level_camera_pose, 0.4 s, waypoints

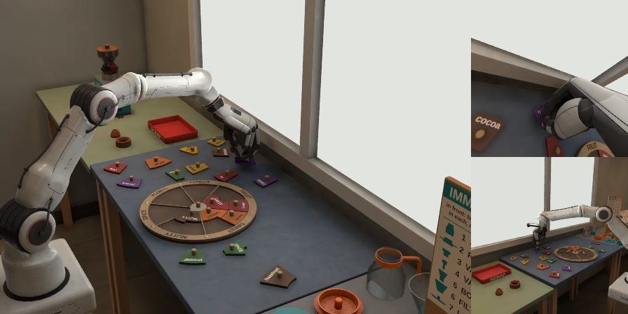R 8 863 1822, 0 100 0, 100 0 -5, 3, tips 22 54 176, 34 78 178, 9 79 178, -14 58 84, -30 58 76. Base. Camera 1696, -1 43 90, 100 1 0
R502716705500600500600500495003t500500500i500500500m500500500r500500500l500500500 B500500500

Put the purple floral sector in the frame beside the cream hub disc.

R496710697500600500598500521000t501505498i499497499m501497499r500501498l501500499
